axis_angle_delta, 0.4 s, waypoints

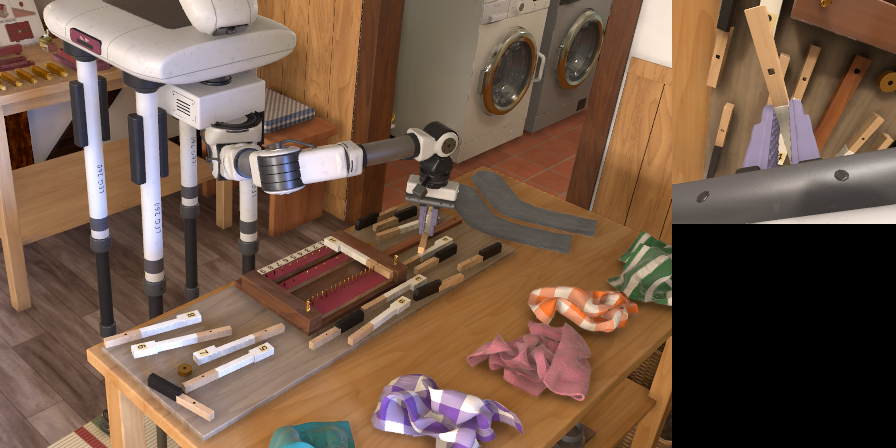R 689 205 119, 1 0 -100, -86 -50 0, 11. Base. Camera 1625 -1131 1043, -58 64 -50, 71 70 7

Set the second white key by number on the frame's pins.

position: -4.9 -9.7 -0.1; rotation: 0.00 0.01 1.00 39.0; gripper: 0.8
base: 0.0 0.0 0.0
